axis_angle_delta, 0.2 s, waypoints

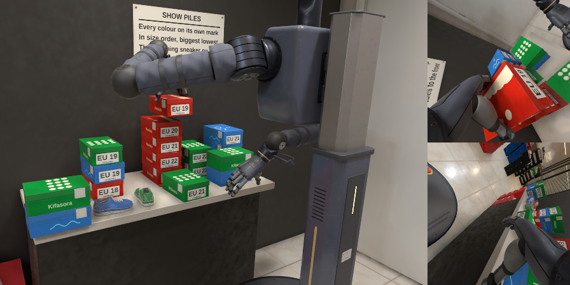R 274 10 24, 40 -4 -91, -9 99 -9, 96, tips 15 -25 115, 21 119 116, 4 120 117, -13 120 113, -27 112 96. L 551 190 343, 40 8 -91, 0 100 9, 96, tips 15 15 121, 22 -111 120, 4 -109 125, -12 -108 121, -28 -104 103. Base. Camera -664 855 508, 78 -57 -23, -58 -81 4

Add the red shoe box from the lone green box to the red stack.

right position: 0.0 0.0 0.0; gripper: 9.5; thumb: 0.0 0.0 0.0; index: 0.0 0.0 0.0; middle: 0.0 0.1 0.0; ring: 0.0 0.0 0.0; little: -0.1 0.2 -0.2
left position: 4.7 0.0 -0.5; rotation: 0.28 -0.93 0.22 0.5; gripper: 9.4; thumb: -0.4 -1.1 0.2; index: 0.0 0.8 0.3; middle: 0.0 0.9 0.1; ring: 0.0 0.8 0.2; little: 0.0 0.0 0.0
